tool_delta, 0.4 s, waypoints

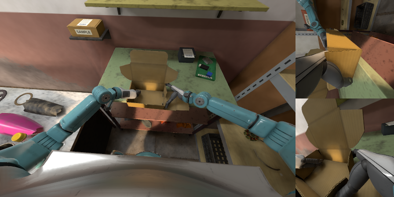R 88 506 344, -83 55 -8, -6 6 100, 96, tips 14 -36 106, 21 130 107, 4 131 108. L -96 517 380, 4 71 71, -100 0 6, 27, tips 15 -26 124, 21 -67 125, 4 -69 125. Base. Head 4 57. Camera 1340, 0 84 54, 100 0 0

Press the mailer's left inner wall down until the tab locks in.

R497494496499499498500t503500500i500500500m500499500 L505501507499497500499t500498500i500499500m500500500 B500500500
